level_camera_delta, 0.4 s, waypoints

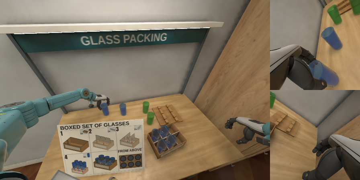R 482 457 230, 0 100 0, 11 0 99, 58, tips 15 10 124, 22 84 126, 4 83 125. L -247 582 517, 0 100 0, -67 0 -75, 48, tips 15 -14 124, 21 -77 125, 4 -77 125. Base. Camera 685, 0 63 78, 100 0 0

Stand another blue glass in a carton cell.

R500500500t500500500i500500500m500500500 L502417500500499500485t501487498i500509499m500506499 B500500500
